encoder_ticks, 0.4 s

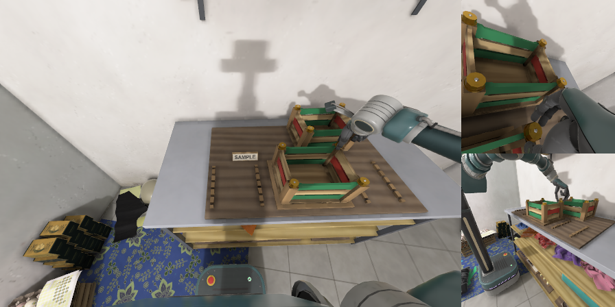R joints 114 79 -120 108 55 -74 78, 509 -442 964, 0 -2 -100, 74 -67 1, 30, tips 15 24 124, 24 69 125, 6 70 125, -10 40 66, -21 39 60. Torso joints 672. Base. Camera 118 -21 1392, 64 0 -77, -2 -100 -1
3349,2945,681,3281,2671,1210,2935,30,15,24,124,24,69,125,6,70,125,-10,40,66,-21,39,60,672,0,0,2048

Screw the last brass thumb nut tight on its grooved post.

3335,3037,724,3216,2914,1462,2298,31,15,24,124,24,69,125,6,70,125,-10,40,66,-21,39,60,672,0,0,2048
